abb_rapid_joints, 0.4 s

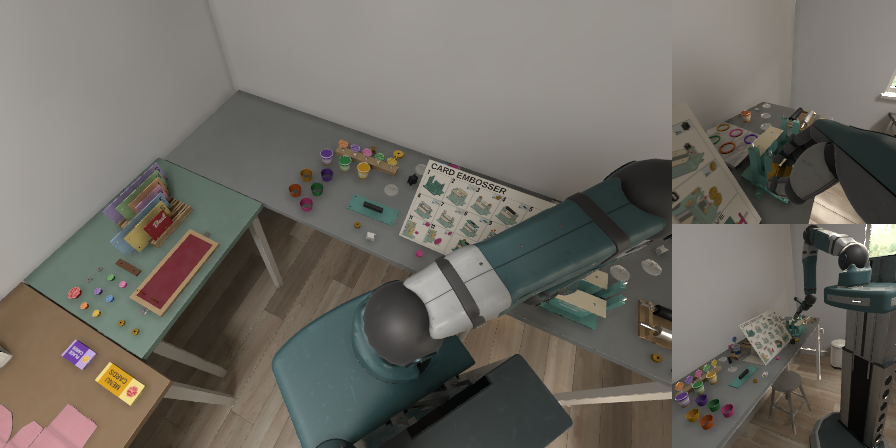R joints 97 59 119 -50 53, 30 -539 1052, 43 -46 -78, -73 -68 1, 16, tips 15 31 124, 24 62 125, 6 63 125. Torso joints 928. Base. Head -28 58. Camera 2 140 1865, 47 -25 -85, -47 -88 0
MoveAbsJ [97.1,58.5,119.3,-49.8,53.3], vmax, fine, tool0;
g_MoveTo 15.9;
Set_thumb [15.5,31.4,124.0];
Set_index [23.9,62.1,125.4];
Set_middle [6.3,62.6,124.8];
Set_torso [927.6];
Set_base [0.0,0.0,0.0];
Set_head [-28.0,58.0];

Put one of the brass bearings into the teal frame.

MoveAbsJ [97.1,58.6,119.2,-49.8,53.3], vmax, fine, tool0;
g_MoveTo 1.0;
Set_thumb [16.9,45.6,119.9];
Set_index [22.8,55.1,123.2];
Set_middle [5.9,55.8,122.0];
Set_base [13.6,-1.1,-9.7];
